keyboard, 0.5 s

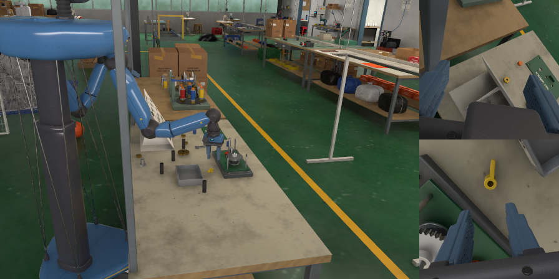R 42 743 1624, 5 100 7, -96 3 27, 40. L -475 463 2183, 55 54 63, 82 -25 -51, 94. Base. Camera 1621, 1 37 93, 100 -3 0

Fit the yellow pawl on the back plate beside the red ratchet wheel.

R> a10 f18 s11 k4 q15 j2
